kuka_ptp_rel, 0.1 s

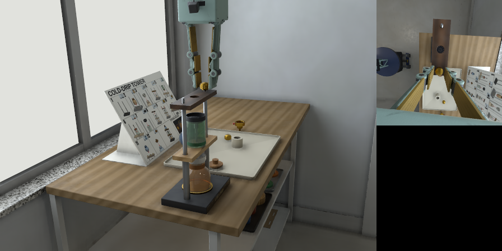R joints -10 45 85 0 50 -75, 893 157 334, 0 0 -100, 100 -9 0, 36. Torso joints 235. Camera 482 1164 546, 40 -86 -31, -91 -41 -3

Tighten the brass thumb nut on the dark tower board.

PTP_REL {A1 -0.01, A2 0.00, A3 0.00, A4 -0.02, A5 0.00, A6 -8.49}
